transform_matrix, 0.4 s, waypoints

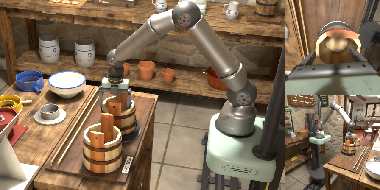R 560 -32 151, 2 0 -100, -99 -16 -2, 110. Base. Camera 187 1356 1042, 15 -85 -50, -98 -20 4
matrix: 0.158 -0.987 0.023 0.560 -0.987 -0.158 0.001 -0.032 0.002 -0.023 -1.000 0.151; gripper: 0.110
base: 0.000 0.000 0.000

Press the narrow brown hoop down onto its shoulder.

matrix: 0.155 -0.988 0.001 0.556 -0.988 -0.155 0.004 -0.031 -0.003 -0.002 -1.000 0.174
